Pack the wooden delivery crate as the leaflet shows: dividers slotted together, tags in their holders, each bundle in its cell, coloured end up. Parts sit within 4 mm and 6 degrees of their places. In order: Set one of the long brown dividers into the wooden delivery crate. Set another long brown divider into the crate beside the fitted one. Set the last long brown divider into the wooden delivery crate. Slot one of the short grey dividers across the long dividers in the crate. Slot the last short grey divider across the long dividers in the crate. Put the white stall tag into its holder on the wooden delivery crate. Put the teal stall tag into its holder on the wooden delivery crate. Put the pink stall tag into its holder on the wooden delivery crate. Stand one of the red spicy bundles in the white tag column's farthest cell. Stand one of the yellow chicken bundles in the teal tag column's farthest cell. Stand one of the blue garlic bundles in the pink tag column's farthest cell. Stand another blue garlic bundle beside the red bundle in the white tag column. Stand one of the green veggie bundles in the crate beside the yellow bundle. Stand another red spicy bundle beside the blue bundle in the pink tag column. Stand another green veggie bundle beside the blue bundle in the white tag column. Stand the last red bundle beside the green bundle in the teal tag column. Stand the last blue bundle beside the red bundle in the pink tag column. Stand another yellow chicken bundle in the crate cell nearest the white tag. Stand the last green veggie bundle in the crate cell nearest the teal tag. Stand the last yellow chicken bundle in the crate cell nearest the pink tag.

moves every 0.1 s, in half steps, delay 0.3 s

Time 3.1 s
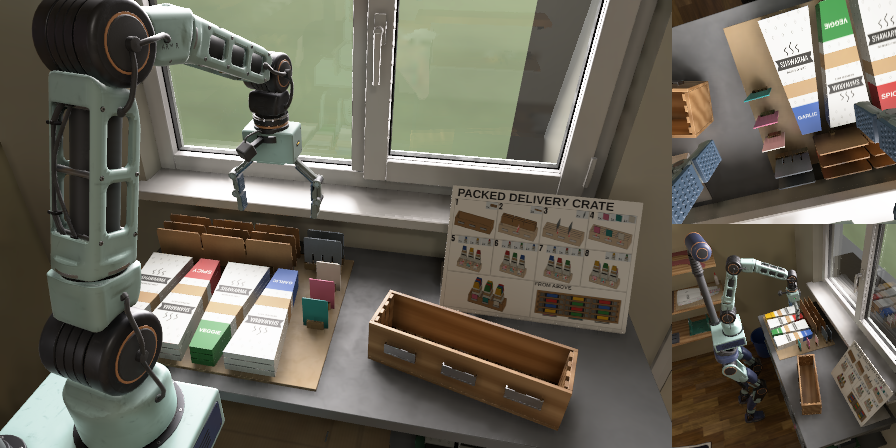C533 R471633457500600499402500522138e435533383

R472522539500524500500
R457530558500538503500
R450532570500548503485
R444532575500554503500
R441532576502556501460
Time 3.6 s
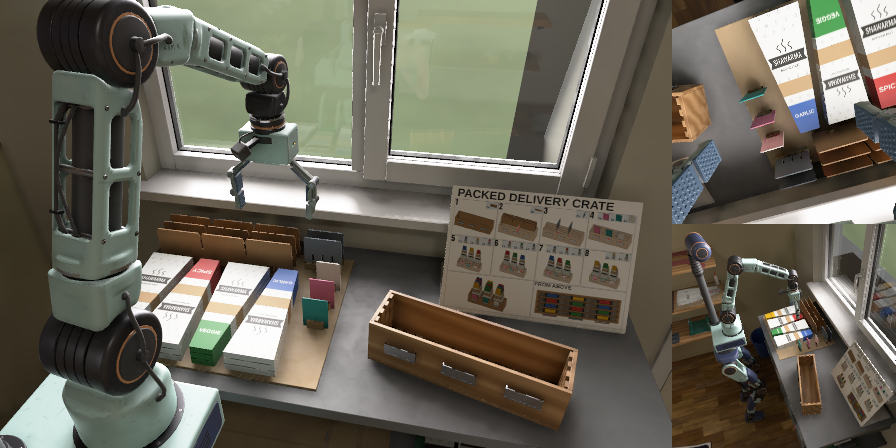C533 R468635461500600499405500530138e435534387

R441528573502554501500
R442526571502554501460
R442530574502556501469
R440532575500556500460
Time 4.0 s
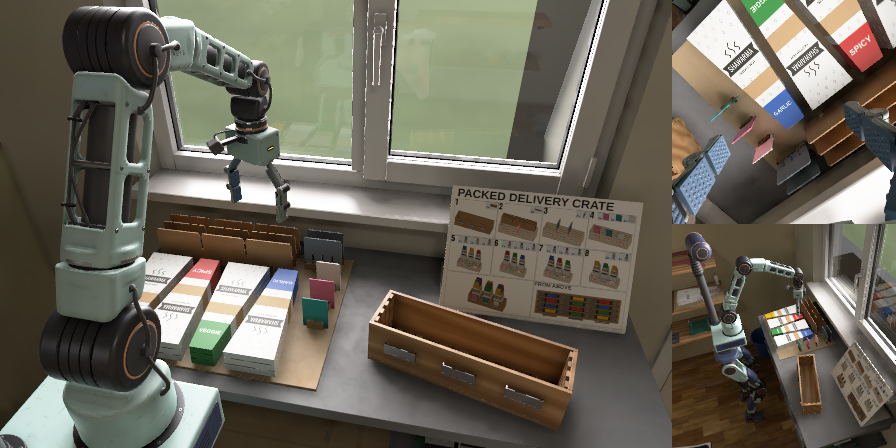C533 R456642477499600499424499565116e433539400

R442532569500554500470
R442536569500556500460
R444542565500556500469
R447550562500556500500
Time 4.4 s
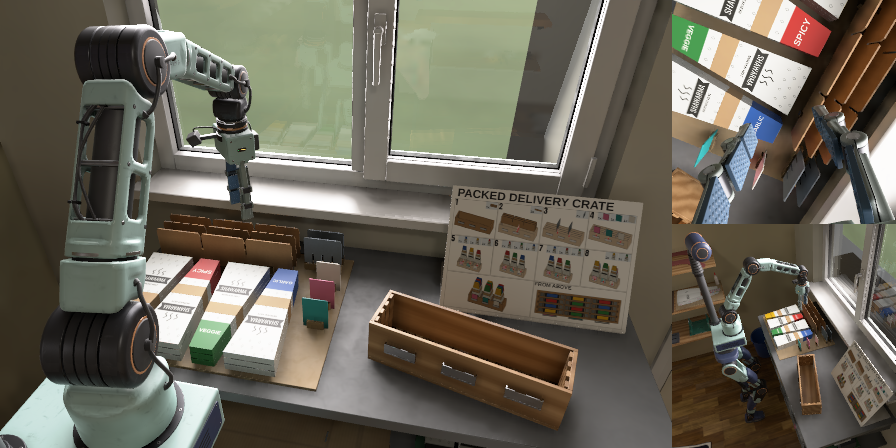C533 R444648493499600499456500590058e428547413

R455560554501554498500
R464566543501548498500
R478564526501532498500
R493552509501516498500
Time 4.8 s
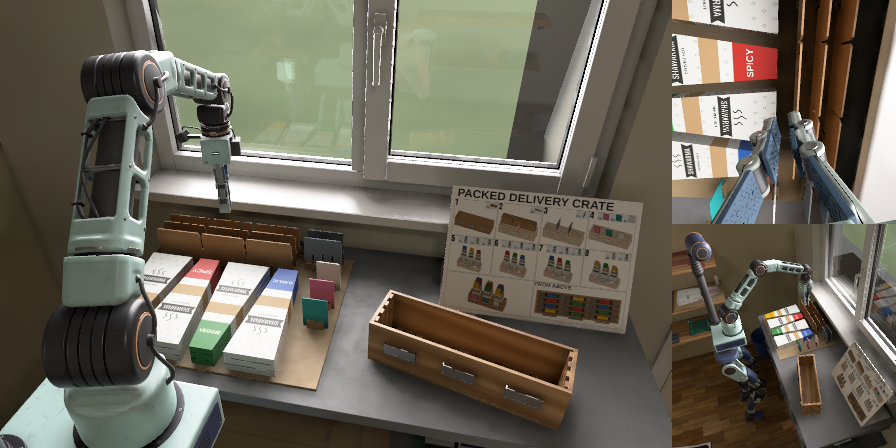C533 R432657508499600499497501600013e421560426

R502528501
hold
hold
hold
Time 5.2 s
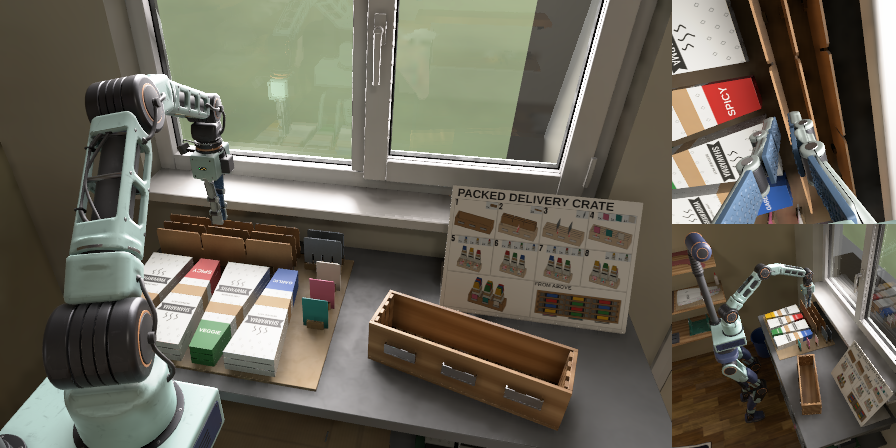C533 R426670514501600498522501598013e417570434

R500524497
R496548495502498501500
R496556495
R500550497
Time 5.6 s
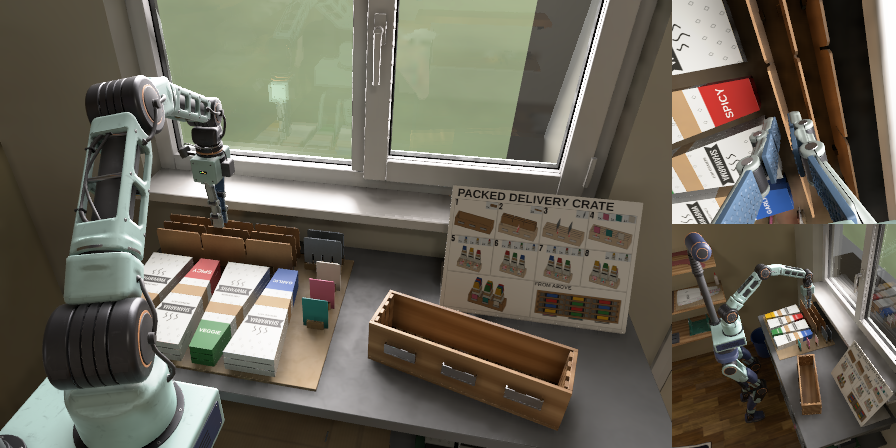C533 R426671514501600499522501597013e417570434

R500540500
R500530500
R500516500
hold
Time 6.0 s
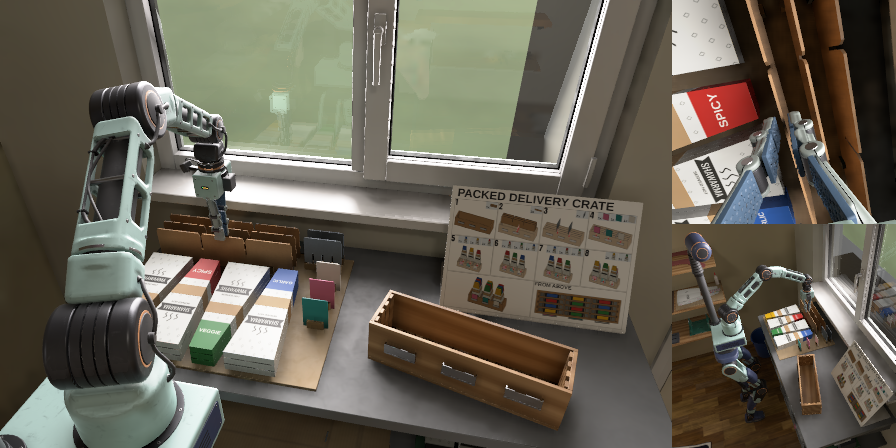C533 R426682514500600499521500598013e417573436

hold
R500500500500500500487
hold
hold
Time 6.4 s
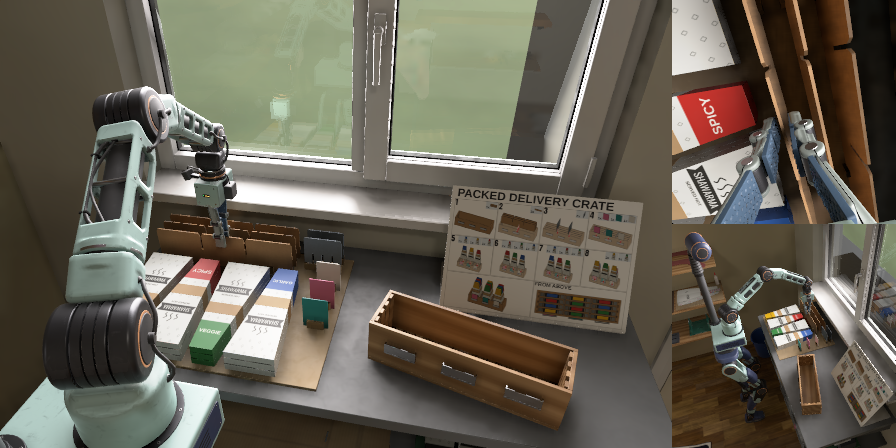C533 R426686514500600500521500598013e417575437

hold
hold
hold
hold
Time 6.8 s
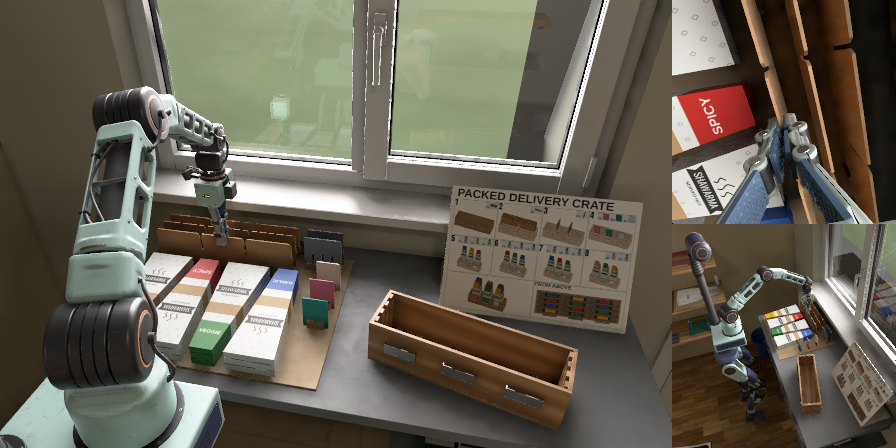C533 R426686514500600500521500598002e417575437

hold
R500472500
R506440499
R529414489
R557410479498502499500
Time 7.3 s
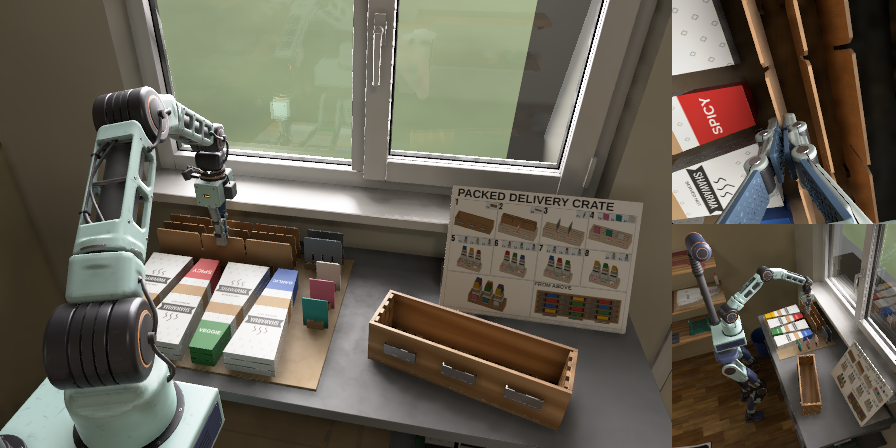C533 R426686514500600500521500598002e417575437

R583420468498504499500
R596434461
R604448454499504502500
R606456451
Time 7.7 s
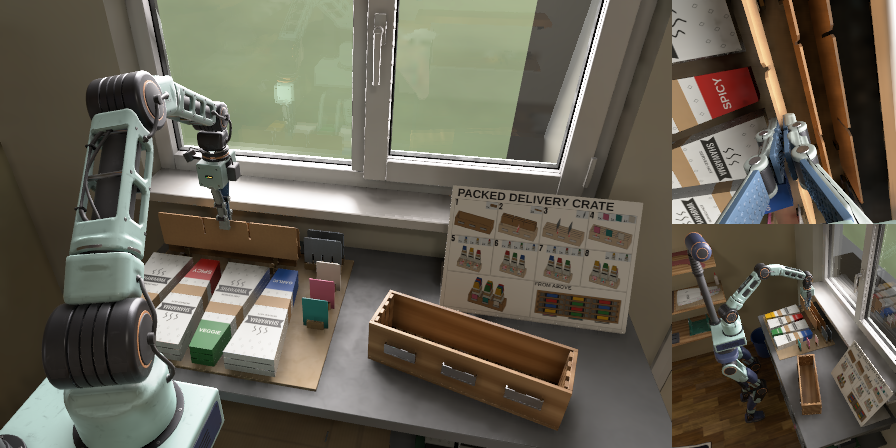C533 R432670511501600500522500598002e419566431

R610462446498504499500
R609466445498504499500
R608470442498506499500
R609474441500506500500
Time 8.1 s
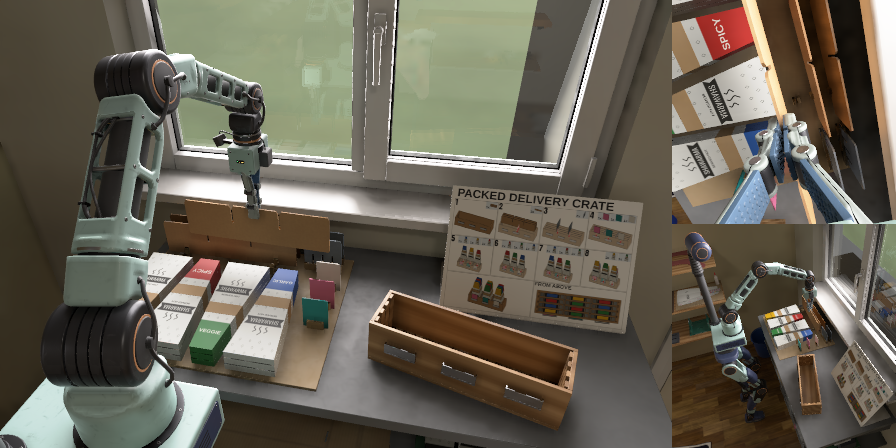C533 R454658501500600500525500597002e429557423

R606478438499506502500
R605478437
R606480435498506499500
R606482435500506500500
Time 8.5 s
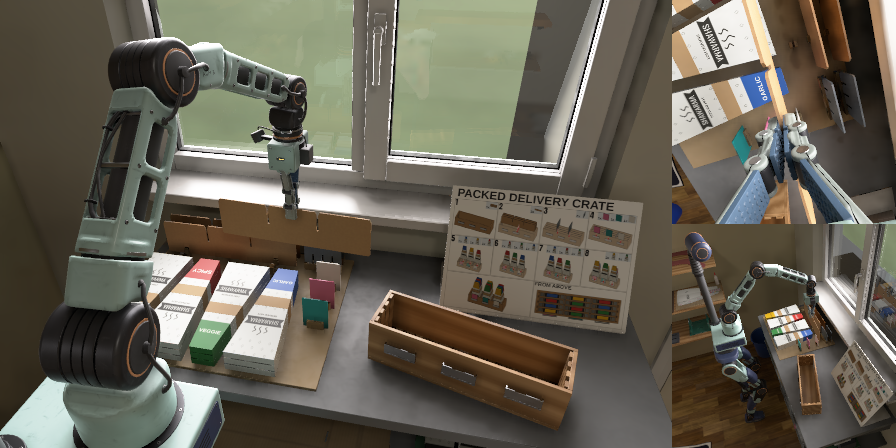C533 R478651488500600500529500596002e437551416

R606486433500506500500
R604488434500506500500
R606490433500508500500
R605492430500508500500
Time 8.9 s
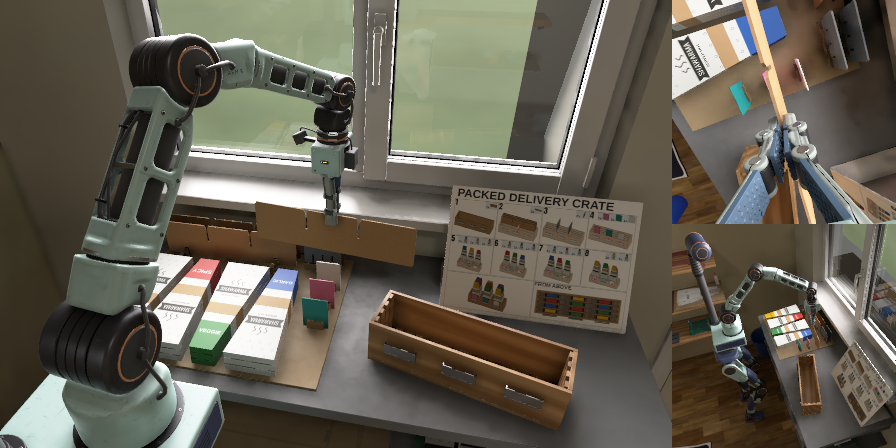C533 R501647474499600499533501595002e447549411

R604494431500506500500
R604496431500506500500
R606502433500506500500
R604504431500506500500
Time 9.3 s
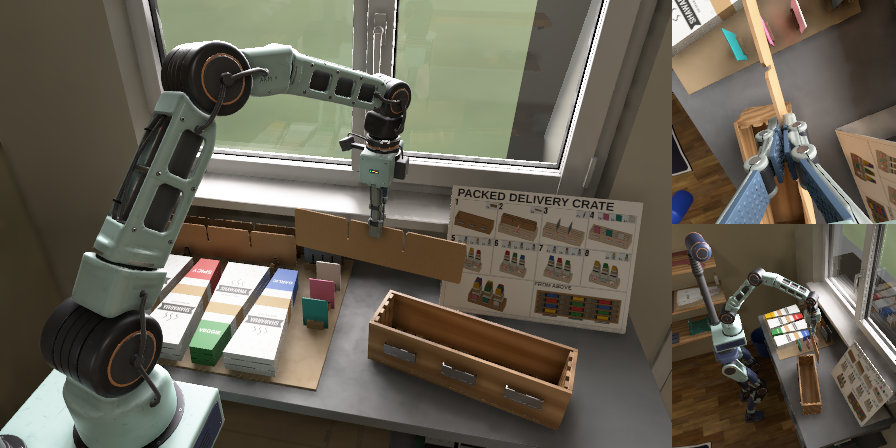C533 R523645458498600500538501593002e457551407

R607508431501508498500
R606516433503508500500
R595534440502506501500
R583548448500506500500
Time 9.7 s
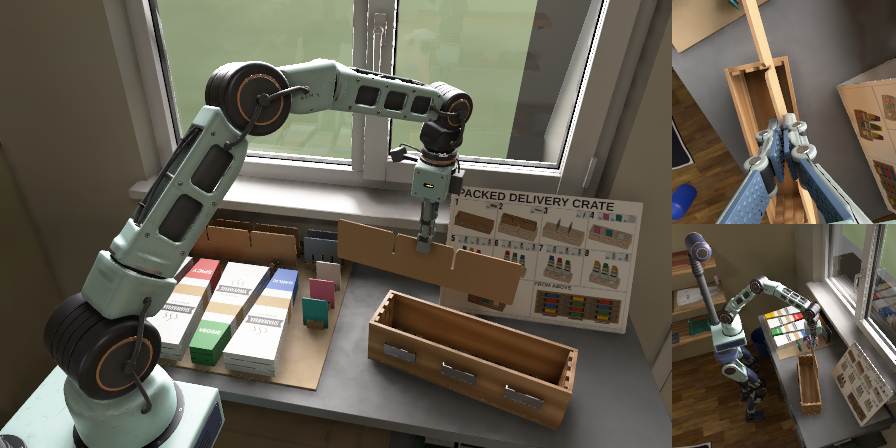C533 R546644443497600500541502591002e471557404

R550554471
R520548488
R502526501
R499508502
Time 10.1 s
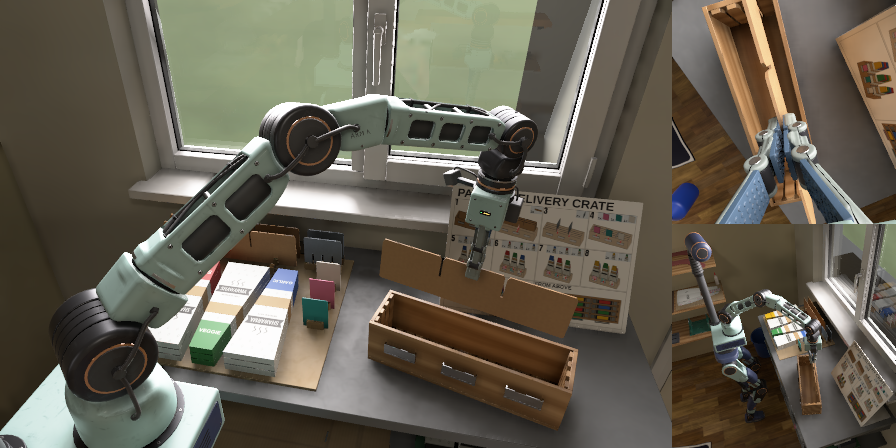C533 R566651430496600501546501589002e487570400

hold
R500500500
hold
R500504497
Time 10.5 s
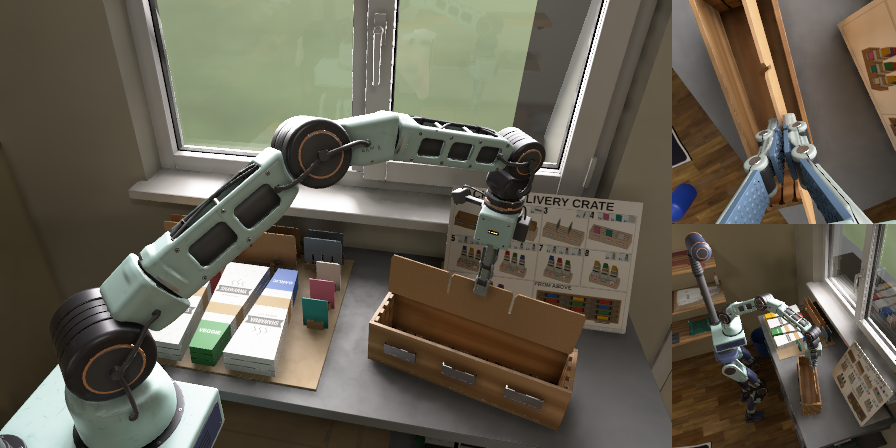C533 R569658428497600500546501589002e489573400

R499508494
R501510496
R500510497
R498512499
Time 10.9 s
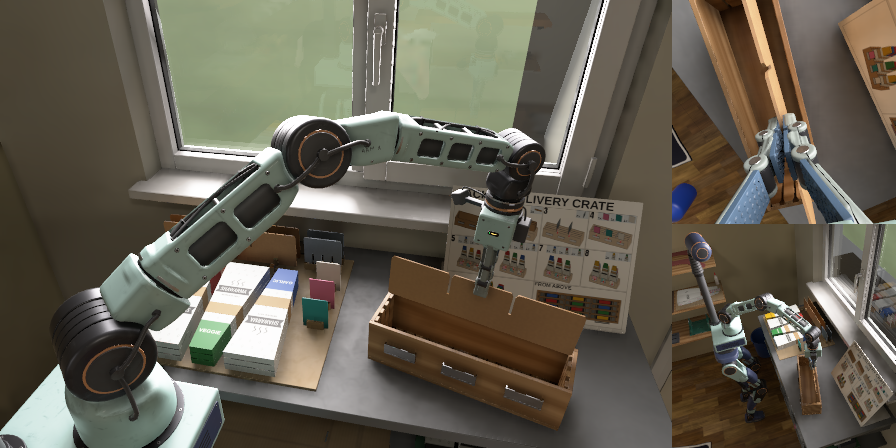C533 R569658428497600500546501589002e489573400

R500510500
R502508501
R503504500
R501506498
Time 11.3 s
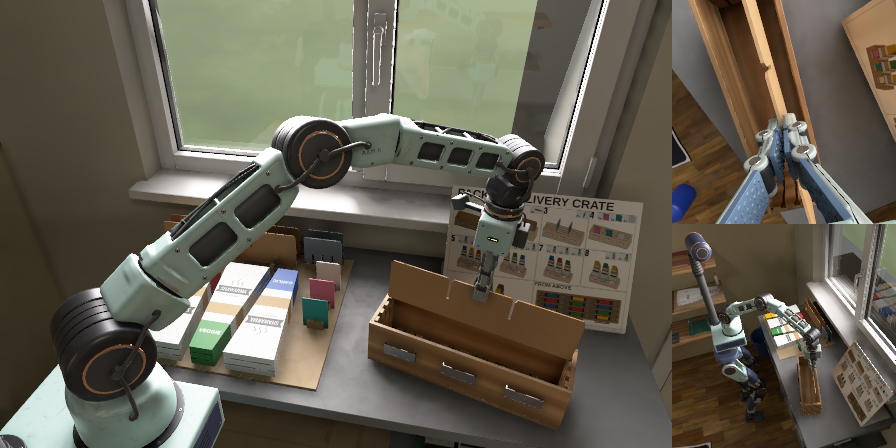C533 R569661427497600501546501589002e489573400

R499508502498500496500
R496510502498500493500
R496508502
R497508500
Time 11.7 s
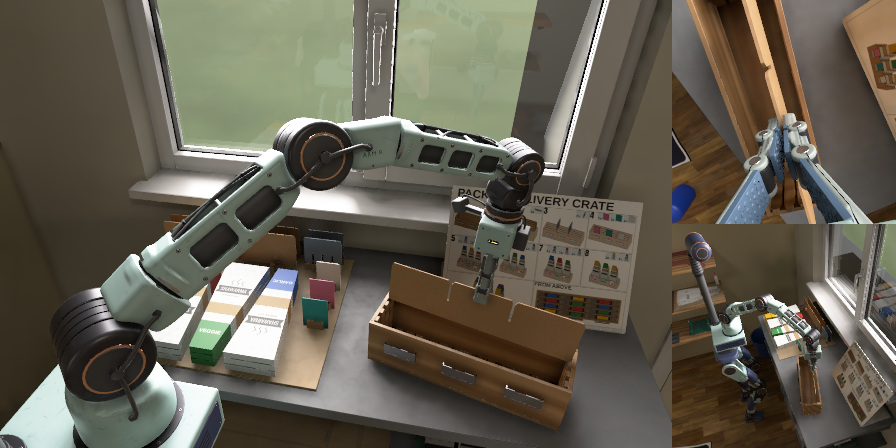C533 R569662427497600500546501589002e490574400

R500510500
R499510502
R499510502
R500510500
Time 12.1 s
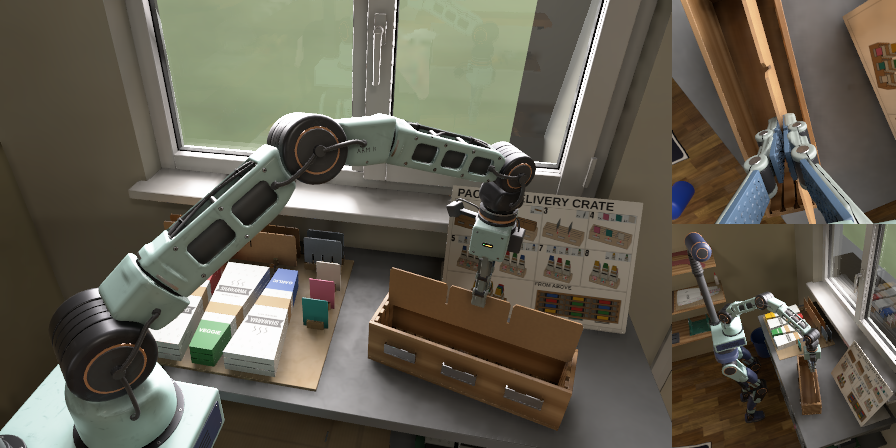C533 R568664427500600499546501589002e488572401

hold
hold
hold
R500510500
